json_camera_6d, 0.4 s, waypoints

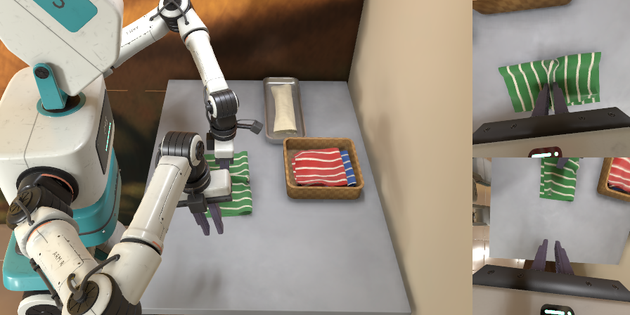R -50 152 1001, 17 65 74, 99 -13 -12, 19. L -32 60 1285, 0 73 68, 4 68 -73, 11. Base. Camera 938, 0 -73 -68
{"right": {"position": [-0.050, 0.152, 1.001], "rotation": [-0.017, -0.753, 0.658, 0.985, -0.126, -0.118], "gripper": 0.019}, "left": {"position": [-0.032, 0.060, 1.285], "rotation": [0.999, -0.022, 0.028, 0.035, 0.685, -0.728], "gripper": 0.011}, "base": [0.000, 0.000, 0.000]}

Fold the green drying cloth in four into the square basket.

{"right": {"position": [-0.051, 0.152, 1.002], "rotation": [-0.017, -0.753, 0.658, 0.985, -0.125, -0.117], "gripper": 0.019}, "left": {"position": [-0.033, 0.061, 1.287], "rotation": [0.999, -0.020, 0.026, 0.033, 0.690, -0.724], "gripper": 0.000}, "base": [0.000, 0.000, 0.000]}
